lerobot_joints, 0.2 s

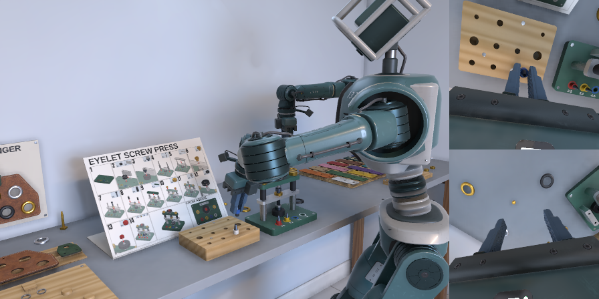R joints 106 80 -103 124 -86 91 21, 351 -341 194, -1 -1 -100, -38 92 0, 67. L joints 81 43 -95 119 -116 69 -135, 433 105 107, 28 -19 -94, -57 -82 -1, 15. Torso joints 429. Base. Camera 134 1192 540, 28 -93 -22, -96 -29 -3
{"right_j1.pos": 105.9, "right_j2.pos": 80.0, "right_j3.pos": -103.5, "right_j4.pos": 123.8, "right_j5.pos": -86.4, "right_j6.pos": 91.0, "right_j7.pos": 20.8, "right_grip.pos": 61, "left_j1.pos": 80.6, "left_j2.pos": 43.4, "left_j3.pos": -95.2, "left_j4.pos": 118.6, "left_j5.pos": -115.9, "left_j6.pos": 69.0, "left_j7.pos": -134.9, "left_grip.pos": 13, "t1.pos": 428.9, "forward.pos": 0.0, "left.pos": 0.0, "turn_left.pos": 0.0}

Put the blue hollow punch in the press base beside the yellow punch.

{"right_j1.pos": 105.9, "right_j2.pos": 80.0, "right_j3.pos": -103.5, "right_j4.pos": 123.7, "right_j5.pos": -86.4, "right_j6.pos": 91.0, "right_j7.pos": 20.8, "right_grip.pos": 61, "left_j1.pos": 79.9, "left_j2.pos": 39.9, "left_j3.pos": -95.5, "left_j4.pos": 125.9, "left_j5.pos": -119.1, "left_j6.pos": 73.4, "left_j7.pos": -125.1, "left_grip.pos": 0, "t1.pos": 428.9, "forward.pos": -0.1, "left.pos": 0.0, "turn_left.pos": 0.0}
